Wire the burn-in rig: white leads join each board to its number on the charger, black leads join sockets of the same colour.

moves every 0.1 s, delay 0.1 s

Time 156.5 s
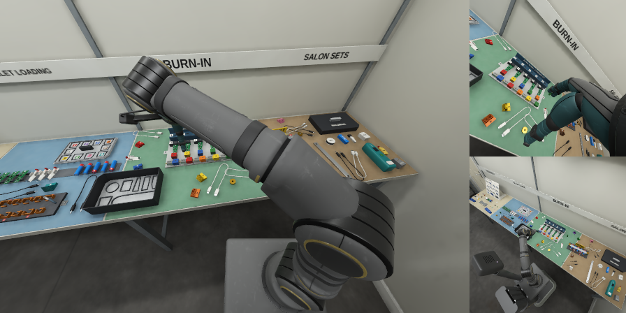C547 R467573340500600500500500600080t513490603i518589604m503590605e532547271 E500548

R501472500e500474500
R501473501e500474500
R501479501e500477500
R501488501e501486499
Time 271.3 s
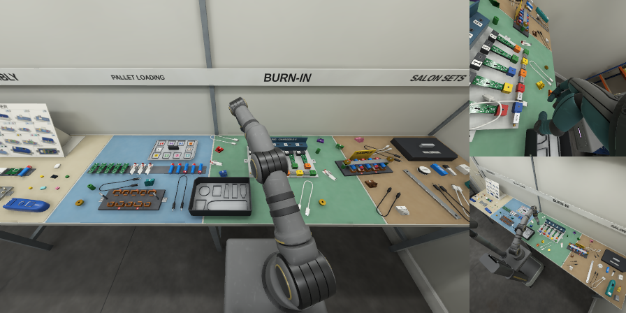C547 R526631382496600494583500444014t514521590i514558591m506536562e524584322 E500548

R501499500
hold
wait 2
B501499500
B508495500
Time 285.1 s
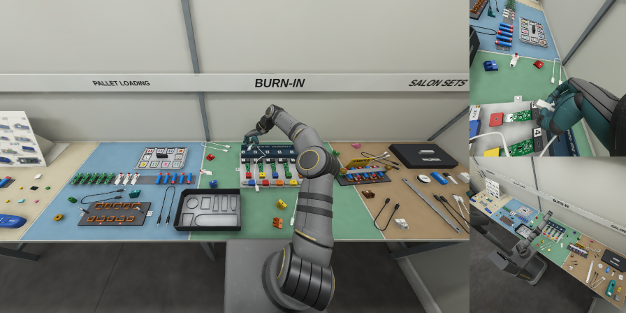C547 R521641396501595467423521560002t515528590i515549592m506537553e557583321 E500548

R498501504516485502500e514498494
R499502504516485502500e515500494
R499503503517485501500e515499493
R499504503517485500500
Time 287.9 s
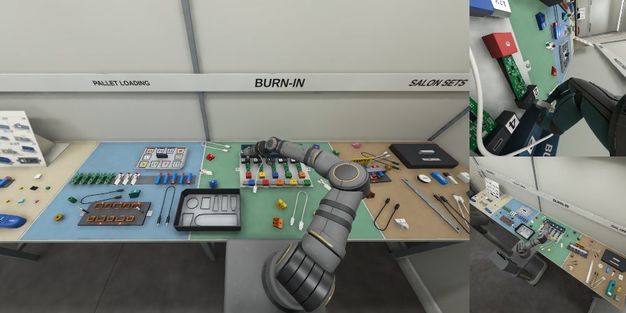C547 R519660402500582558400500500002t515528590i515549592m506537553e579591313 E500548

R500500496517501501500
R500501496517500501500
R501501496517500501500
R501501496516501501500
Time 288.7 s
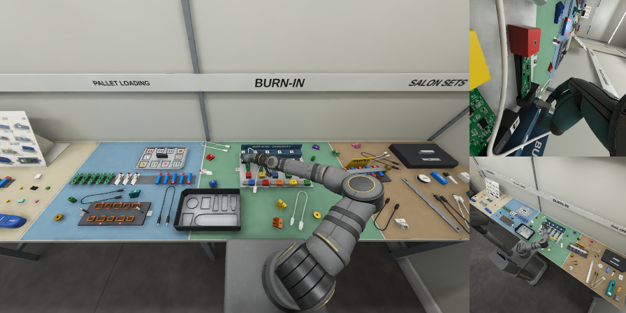C547 R519660400500556583400497501002t515528590i515549592m506537553e588597307 E500548

R500500500
hold
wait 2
R500500500501499500500
hold
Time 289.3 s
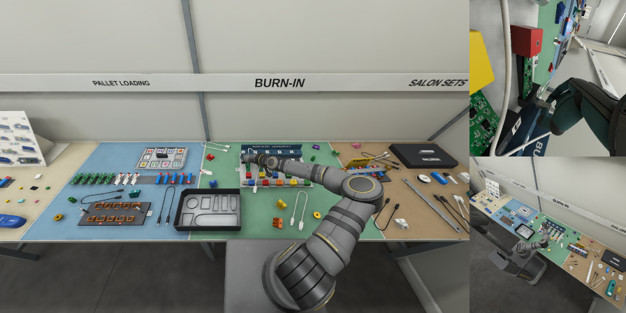C547 R519661400499556583400497501002t515528590i515549592m506537553e588597307 E500548

R500502500
R500503500
R500503500
R500504499
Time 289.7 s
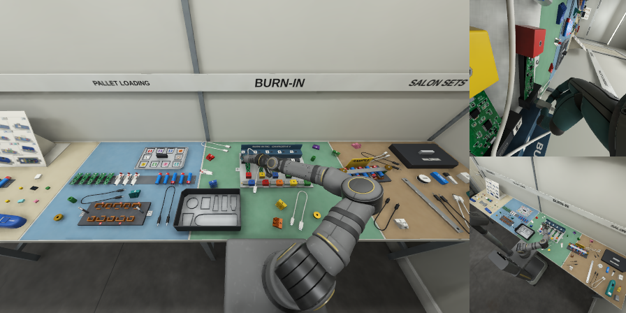C547 R519661400499555583400497500002t515528590i515549592m506537553e589599307 E500548

R501504499
R501505500
R501505500
hold
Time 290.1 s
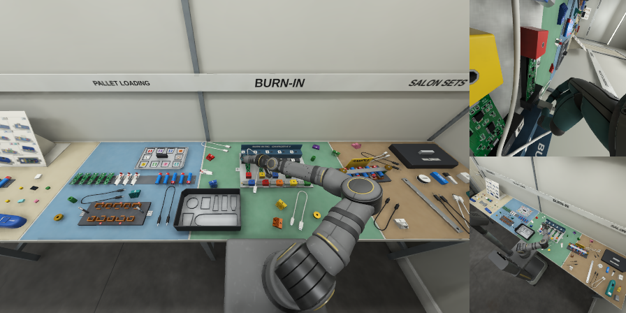C547 R519662400499555583400497500002t513529590i515549592m506537553e589600308 E500548

hold
hold
hold
hold
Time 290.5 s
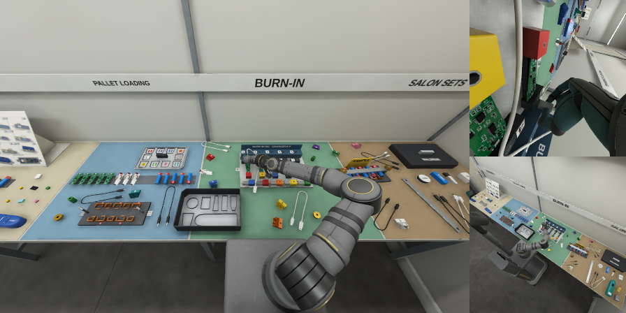C547 R519662400499555583400497500002t513529589i515549592m506537553e589600308 E500548

R501503500501502501500
R502503500502505503500
R502504499502506504500
R502504499502507505500
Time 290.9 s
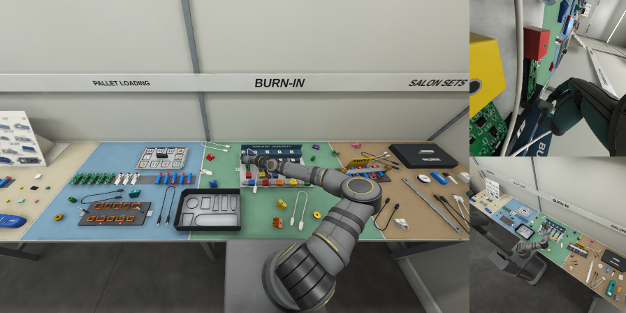C547 R519662400500554584400495504002t513529589i515549592m506537553e589600308 E500548

R502504499502507505500
R502505499502506504500
R501505499501504503500
hold
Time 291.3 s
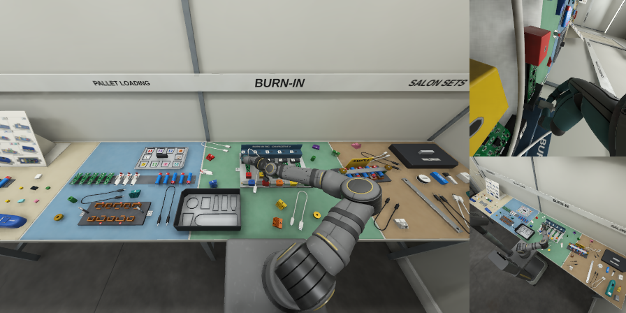C547 R519662400504551586401489511002t513529589i515549592m506537553e589600308 E500548

R501504500
hold
hold
hold
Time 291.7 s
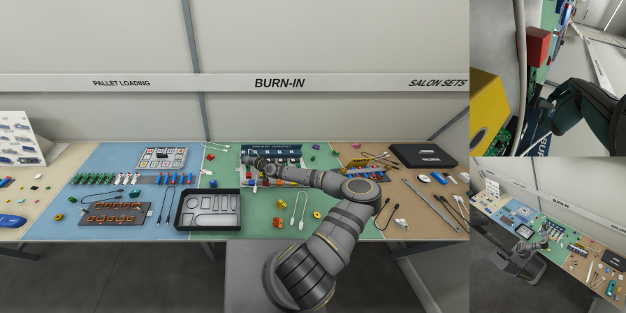C547 R519662400504551586401488512002t513529589i515549592m506537553e589600308 E500548

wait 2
R501504500496500500500t505514493
R501504500492500501500
R500504501489500501500
R500504501489500501500
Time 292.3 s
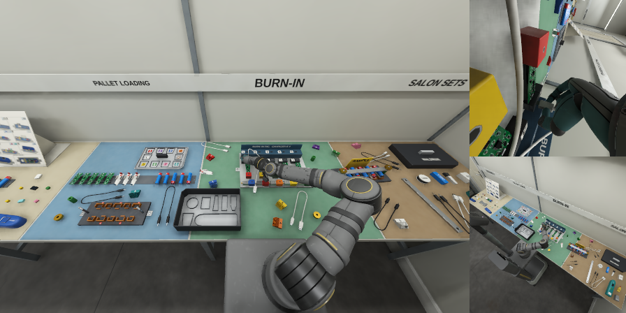C547 R519663400504554584401488513002t513529589i515549592m506537553e588599308 E500548

hold
R500503499496500500500
hold
hold
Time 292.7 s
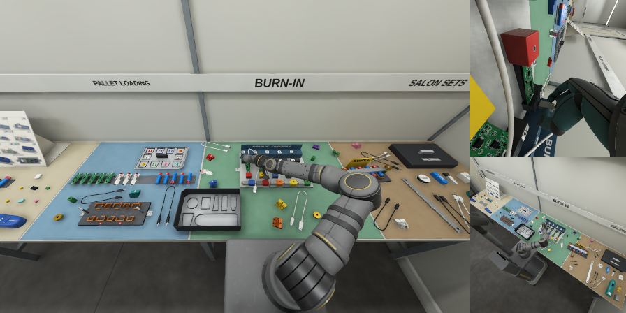C547 R519663400504562578402489514002t513529589i515549592m506537553e586596309 E500548

hold
hold
R501503500
Rt506521487i506479483
Rt507527481i507474477
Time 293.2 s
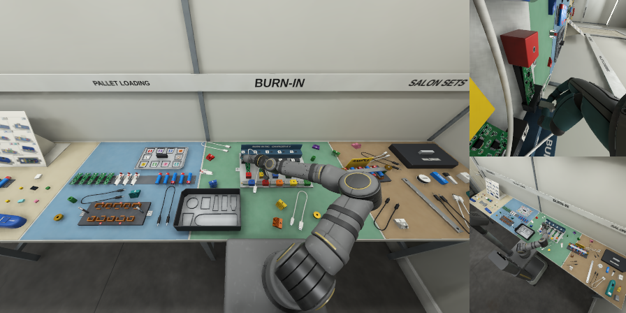C547 R519663400504562578402489514002t514529590i515549592m506538553e586595309 E500548

R501504500499501500500i507474476
R501506500499502500500t506527480
R500507500500503500500
R500508500500503500500
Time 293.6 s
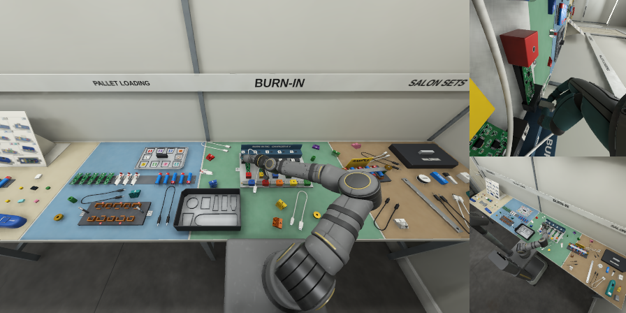C547 R519663400505563578402489515001t514529590i515550592m506538553e586595309 E500548

R501509500
R501510499499502500500
R500510499
hold
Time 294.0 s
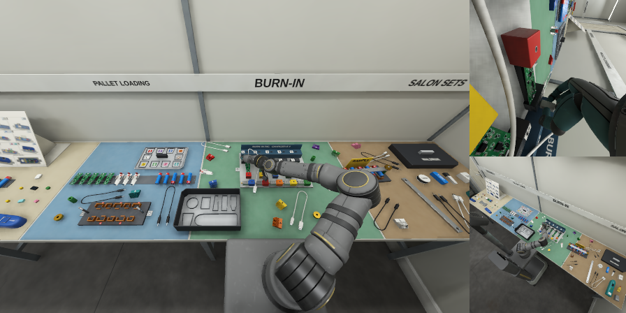C547 R520664401507562578402489518000t513531589i515550592m506538553e585594310 E500548

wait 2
R500506499499500500500
R500507499
R500507499498500500500
R500508499497500500500
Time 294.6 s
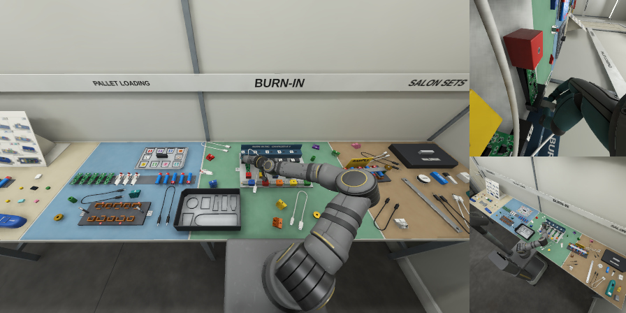C547 R520665401508562578402488519000t512531589i515550592m506538553e584594310 E500548

R500508498496500500500
R500509498
hold
R500509498498499501500
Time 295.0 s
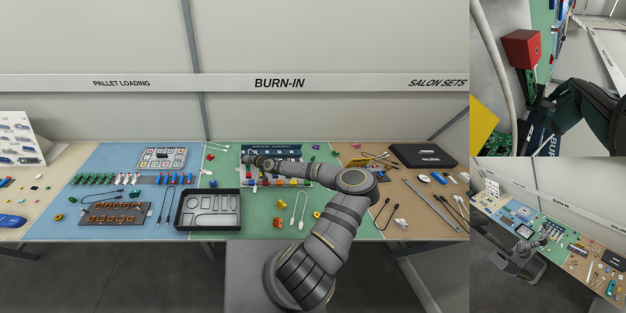C547 R520665401508564576403489520000t512531589i515550592m506538553e584593311 E500548

hold
hold
hold
R500506499t503514492i503484491
R500503499t501500500i500499500
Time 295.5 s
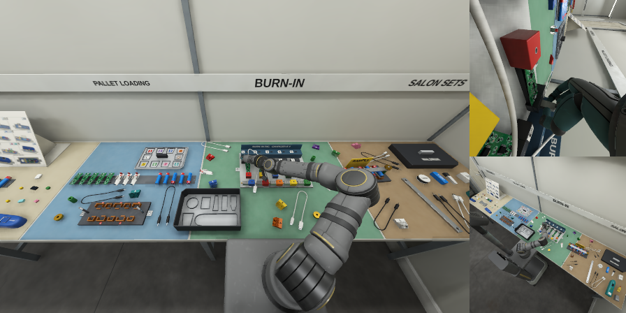C547 R520665401507564576403488519000t512531589i515550592m506538553e584594311 E500548

R500500500t500499500i500501500
R500497500t501498500
R501495501t501498500i500501500
R501493500t501498500i500502500
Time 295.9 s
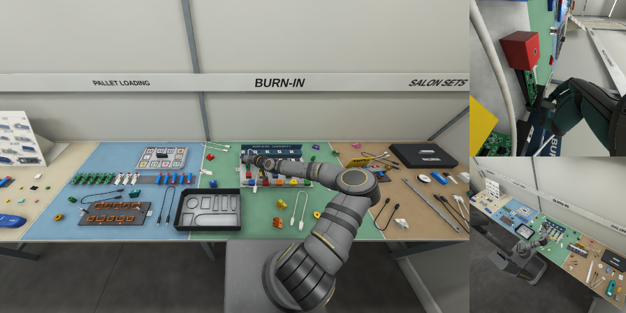C547 R520664400507565575402489519003t511529589i515552592m506538553e584593310 E500548

R500488496t501492501i499508499m500499503
R499480491t501491501i499510498m500500505
R499468487498499499500i499507499m500500505
R499460485495498498500i500502500m500500505
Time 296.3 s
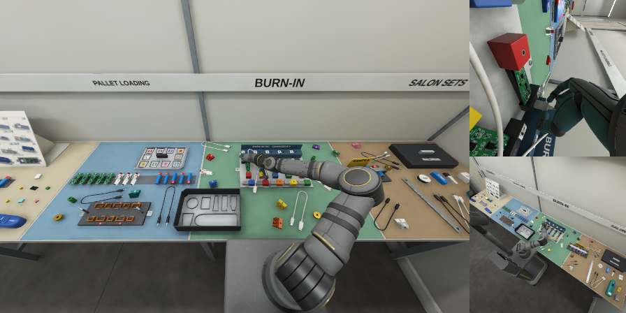C547 R519661399507565575403488519013t513522590i514558591m506537556e584589308 E500548

R499456485489495497500t501499500m500500504
R499456485484493496500m500500503
R501458481481491496500m500500502
R502463474480490496500
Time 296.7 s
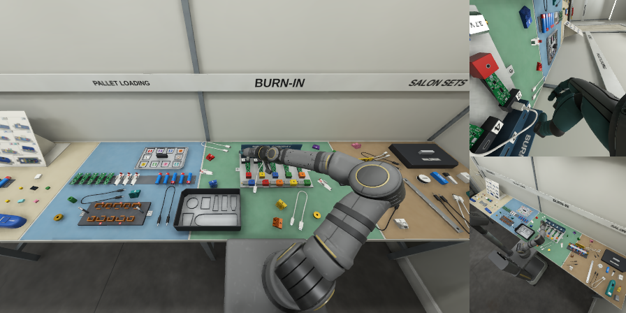C547 R519646393506573568401494515017t514519590i514561591m506537561e581575302 E500548

R505474467480490497500
R507485462480491497500e499486483
R509497459480491498500e501491486
R509505458480491498500
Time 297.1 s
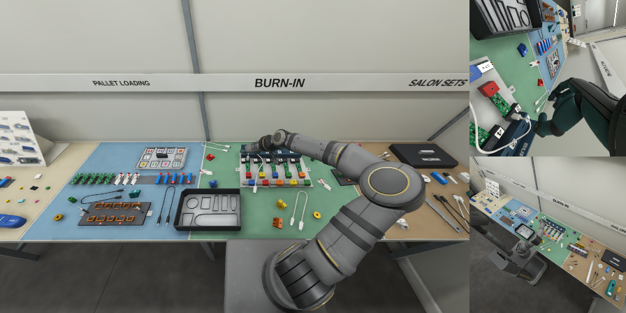C547 R520636382502587549400500504017t514519590i514561591m506537562e579568295 E500548

R510510459479491499500
R510514460479491499500
R510518461479491500500
R509523463481492500500
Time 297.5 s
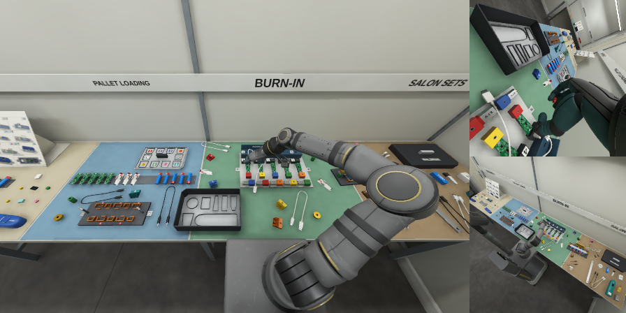C547 R523639366500596527400502493017t514519590i514561591m506537562e580567292 E500548

R506529472487494500500
R504533482
R502530492
R501522497
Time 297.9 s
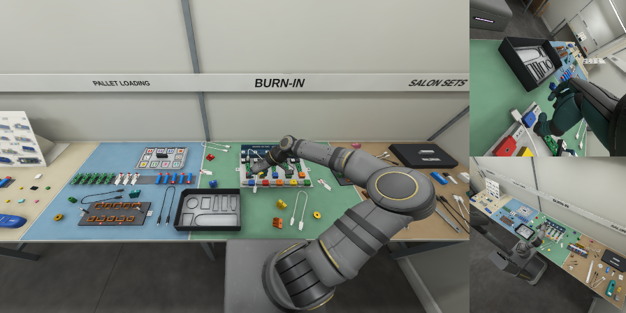C547 R526649355499600509401500485017t514519590i514561591m506537562e582570293 E500548

R500513500
R500506500
hold
hold
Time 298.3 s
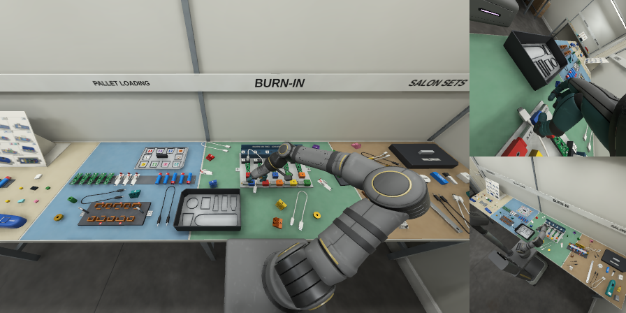C547 R526655354499600509401500485017t514519590i514561591m506537562e583572295 E500548

hold
R500507501505501501500
R501514501511501501500
R501520500516501502500
R501521500518500503500
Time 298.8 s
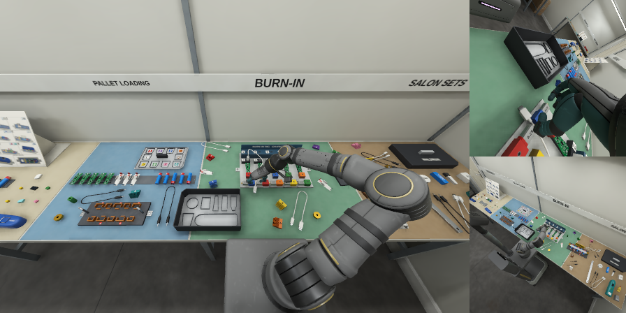C547 R526657354498599514401500486017t514519590i514561591m506537562e585573294 E500548

R501524501515500503500
R501526502511500502500
R500526503507500501500
R500523504
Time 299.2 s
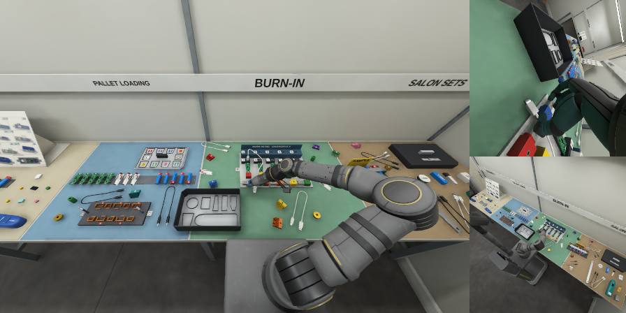C547 R526665355495594532401500486017t514519590i514561591m506537562e590578292 E500548

R500518504501500500500
R500513503
hold
hold
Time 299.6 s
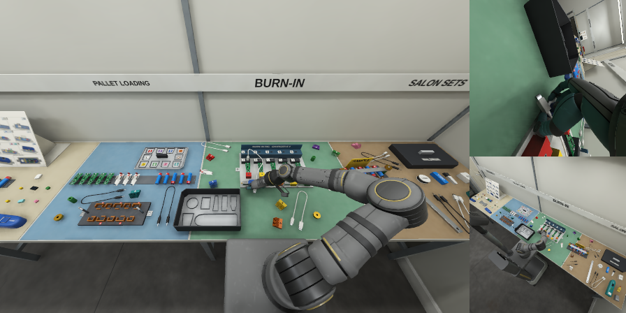C547 R526672357495593535401500486017t514519590i514561591m506537562e591582295 E500548

hold
Rt500502500i500497500
Rt500505500i500495500
Ri500495500
Ri500495500
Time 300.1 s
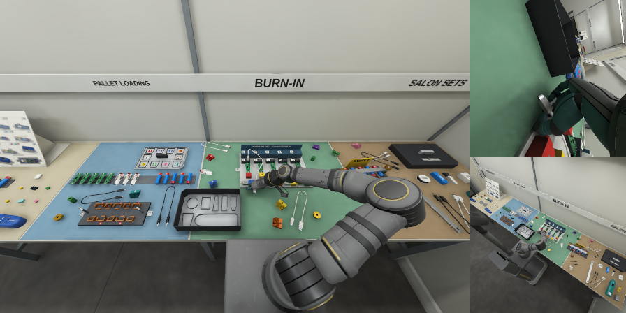C547 R526673357495593535401500486014t514521590i514558591m506537562e591582295 E500548

Ri501495500
Rt501501500i501495500
Rt501502500i501495500
Rt500500499i500498499
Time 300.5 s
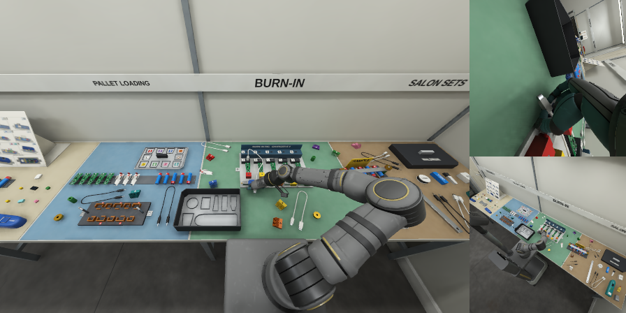C547 R526673357495593535401500486008t514524590i515552592m506537562e591582295 E500548

Rt500507497i501494496m500500498
R500498500t501512494i502489493m500500497
R500492497t501514494i502488493
R500484494498500500500t502513494i503487493m500500497
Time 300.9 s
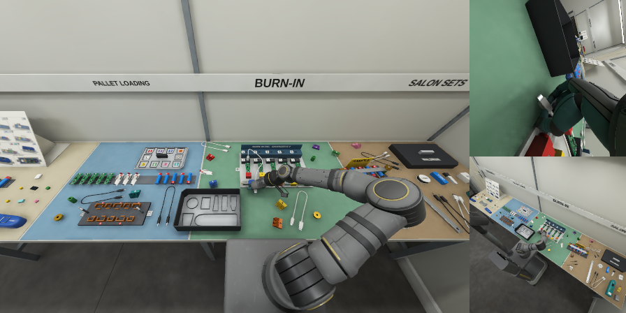C547 R526673357495593535401500486005t514526589i515550590m506537560e591582295 E500548

R502483487492501499500t502514494
R505487483486503499500m500500497
R508495480481504499500
R509501480480505499500
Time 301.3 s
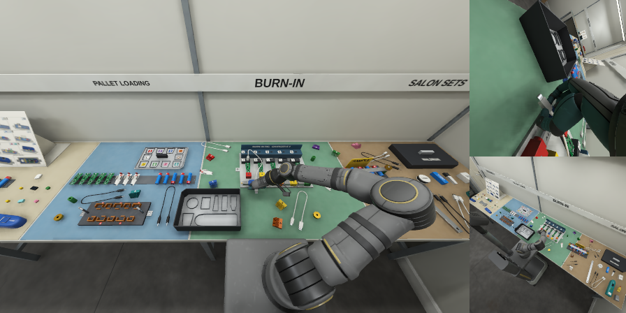C547 R527668353496596528401500487004t514527589i515550591m506537557e590578292 E500548

R507510484482504499500m500500498
R504516490486503499500
R502516495491502499500
R501513499i503486492m500501498
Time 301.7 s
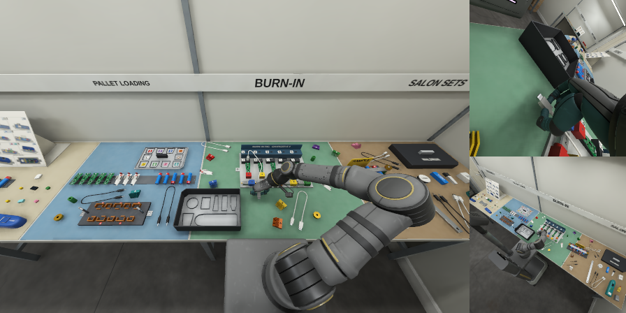C547 R529671346498600507400499493004t514527589i515550591m506537555e588577294 E500548

hold
R500503500
hold
R500500500
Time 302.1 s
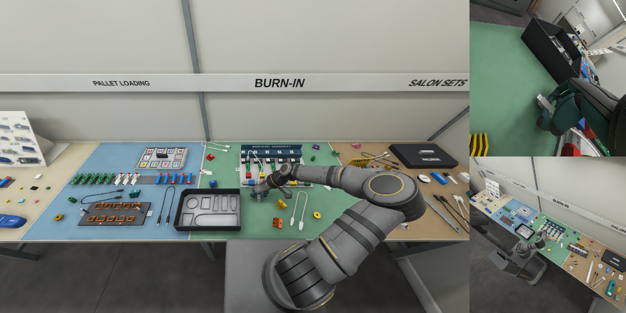C547 R529674345499600503400499494004t514527589i515550591m506538553e588579296 E500548

hold
Rt501510496i502489494
Rt501503499i501496498
Rt500499500i500501500
Rt500499500
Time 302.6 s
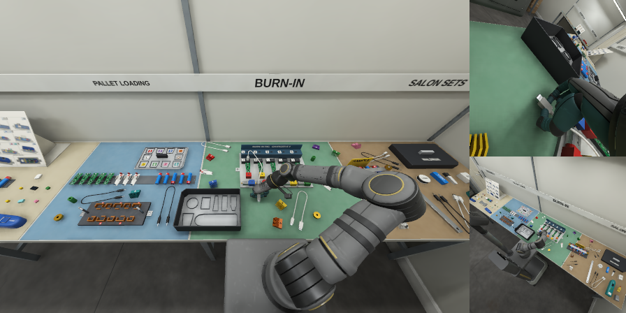C547 R529674345499600503400499494005t514526590i515550592m506538553e588579296 E500548

Rt500498500i500501500
Rt500497500i500502500
Rt499494501i499507500m500500501
Rt499494500i499507499m500499505
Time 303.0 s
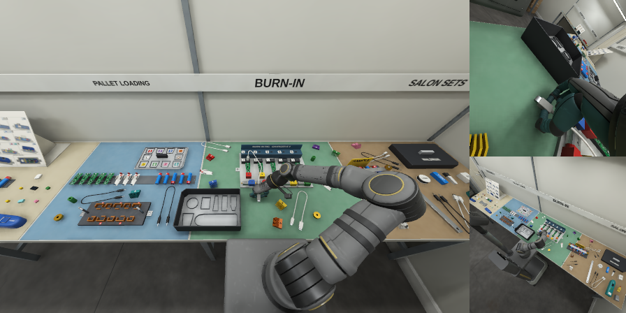C547 R529674345499600503400499494009t514523590i515553592m506538553e588579296 E500548

Rt500497500m500498506
Rm500499506
Ri500501500m500500505
hold
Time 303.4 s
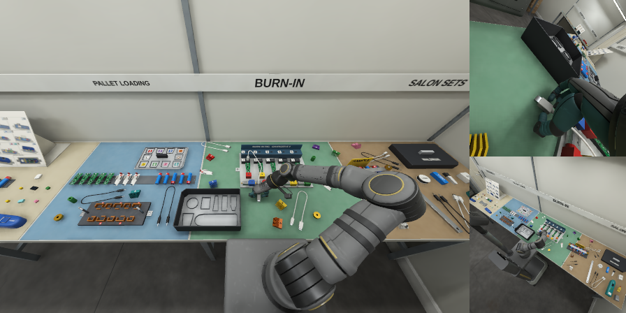C547 R529674345499600503400499494016t514519590i514559591m506536559e588579296 E500548

R500498500i500500501
R500489500
R500479501499500500500
R501470503493504501500
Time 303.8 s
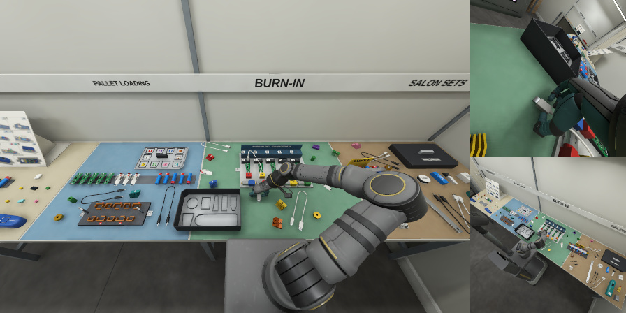C547 R529672345499600503400499494016t514519590i514559592m506537562e587578296 E500548

R501467506487507501500
R502466509482510502500
R503468511481510502500
R504468514480511502500
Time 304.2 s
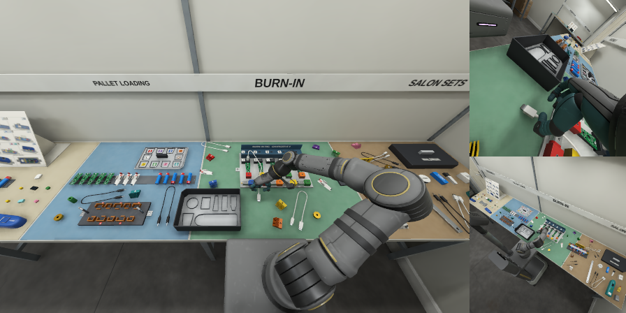C547 R530660347497599488400497503016t514519590i514559592m506537562e585573294 E500548

R505471515480511502500
R505478517480511502500
R505489517480511502500
R504507514483510501500
